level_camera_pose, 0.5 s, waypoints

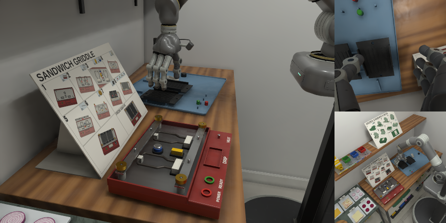R 10 315 995, 1 100 0, -54 0 -84, 119, tips 0 -72 176, 30 70 178, 0 70 178, -30 70 178. Base. Camera 1301, 1 42 91, 100 -3 0
R503579499501600500446500416119t500500500i500500500m500500500r500500500 B500500500

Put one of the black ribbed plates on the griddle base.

R496587515500600500463500407119t500499500i500501500
